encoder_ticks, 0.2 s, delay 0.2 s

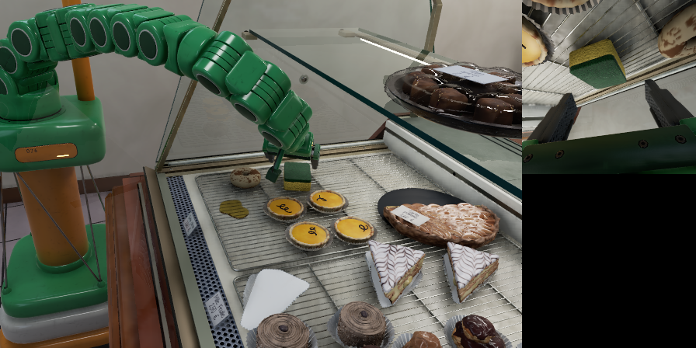R joints -48 26 9 5 37 34 -114, 540 623 84, -60 38 -71, -54 -84 0, 94. Camera 1388 239 528, -83 30 -47, 32 95 4
1502,2339,2146,2106,2468,2435,755,94

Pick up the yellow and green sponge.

1501,2352,2132,2095,2467,2437,744,94
